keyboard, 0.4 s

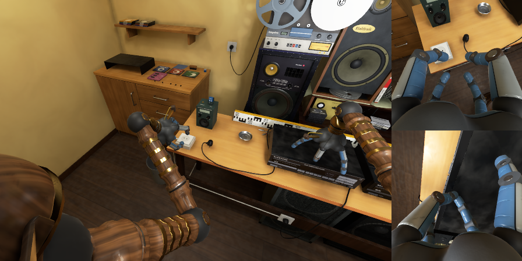R 610 690 580, 1 100 0, 73 -1 68, 0, tips 0 -8 179, 116 0 177, -2 6 179, -116 0 177. L -83 617 669, 48 71 52, 86 -50 -11, 62, tips 0 41 179, 40 0 178, 0 -40 179, -41 0 179. Camera 814, 0 66 75, 100 0 0

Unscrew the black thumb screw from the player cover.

R> q41
